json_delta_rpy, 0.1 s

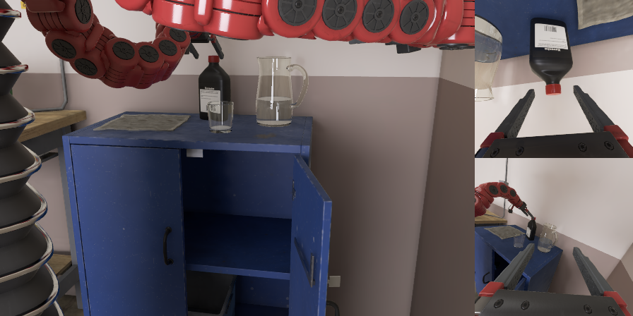R 683 -195 1189, 37 92 -7, 92 -36 18, 80. L 703 439 1130, 70 42 -57, -52 86 0, 80. Camera -174 -748 1187, 62 73 -27, 76 -65 -1

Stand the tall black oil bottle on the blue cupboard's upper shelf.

{"left": {"position": {"x": 9.2, "y": 5.9, "z": -5.0}}}
